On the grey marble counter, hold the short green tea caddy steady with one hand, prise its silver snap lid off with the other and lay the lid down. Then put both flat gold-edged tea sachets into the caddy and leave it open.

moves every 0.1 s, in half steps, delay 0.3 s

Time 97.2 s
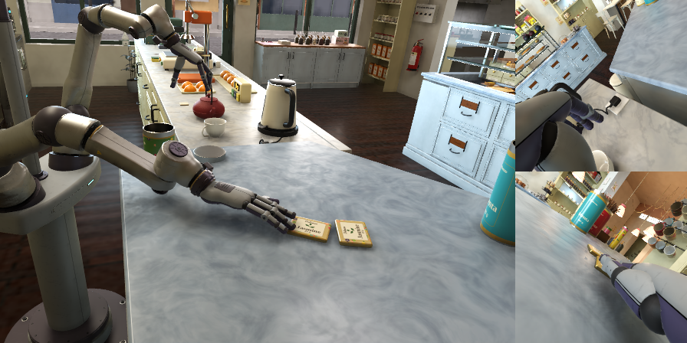C525 R503628429539591485585458467027t561614582i533657608m505659622r479653614 L441581592500600500400500496106t517512636i528385637m505384638r482384634

R494510493m500496503
Rm500496503
hold
Rm500494504
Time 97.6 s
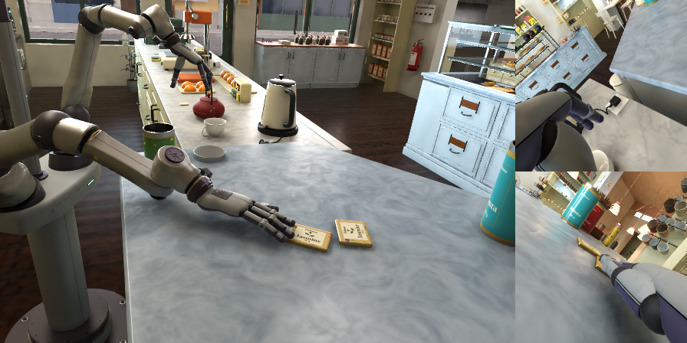C525 R503629423539591483583458465027t561614582i533657608m506660621r479653614 L441581592500600500400500496106t517512636i528385637m506384638r482384634

R496508499m500493506
R493508487m500491507
R488508474502502502500m500492507
R485508460
R484510454500502502500m500494506
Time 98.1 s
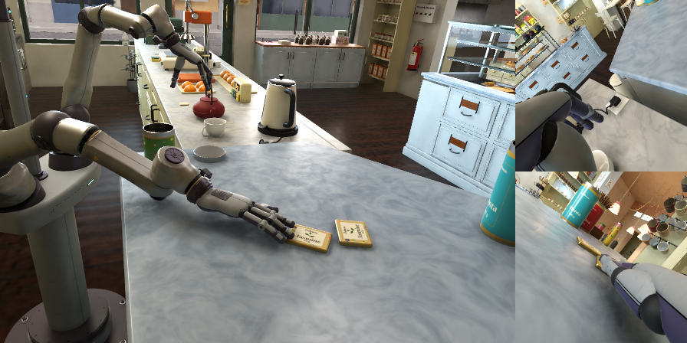C525 R503629422539591483583458465027t561614582i533657608m506660620r479653614 L441581592500600500400500496106t517512636i528385637m506384638r482384634

R485510460500502502500
R487508468502502500500
R494498481499502496500m500493506
R499492494497504495500
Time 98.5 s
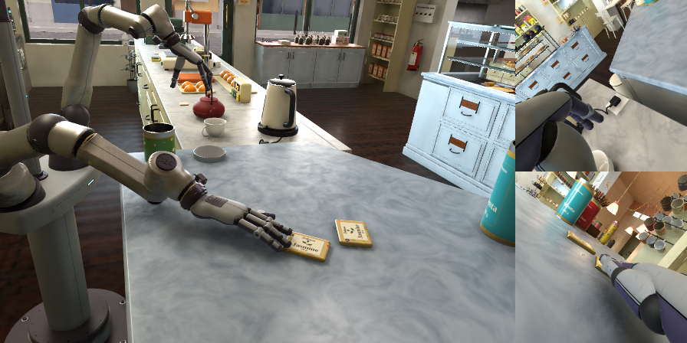C525 R500629414539590483583457464027t561614582i533657608m505660620r479653614 L441581592500600500400500496106t517512636i528385637m506384638r482384634

R508492519499510494500m500497502
R520494535499518494500m500502497
R528496551499524494500m500505495
R528498555500528498500
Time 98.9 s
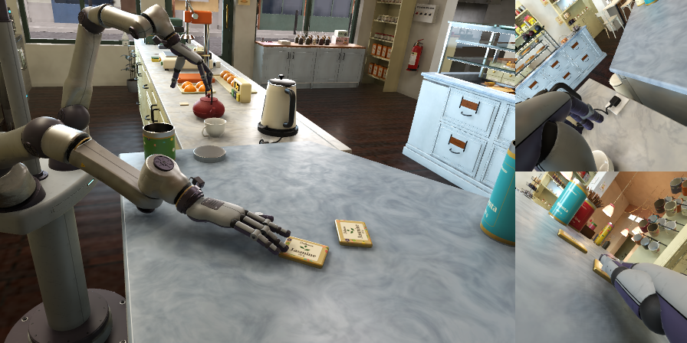C525 R500628411542589480581454463025t561614582i533657608m505655625r479653614 L441581592500600500400500496106t517512636i528385637m505384638r482384634

R528500555500528502500
R523504550500526502500
R515504533498520502500
R511502520498510502500
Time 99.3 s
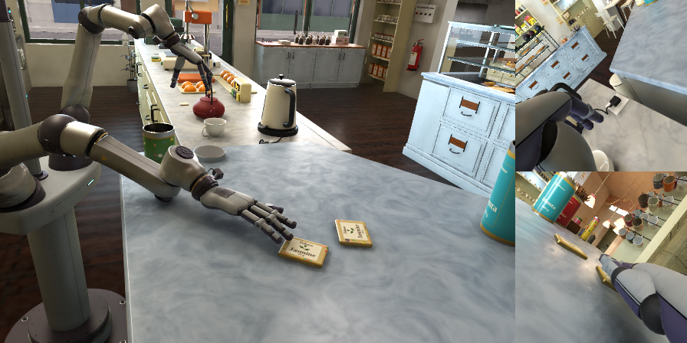C525 R507627423539588472570452447027t561614582i533657608m506659621r479653614 L441581592500600500400500496106t517512636i528385637m506384638r482384634

R504502509500504502500
hold
hold
hold
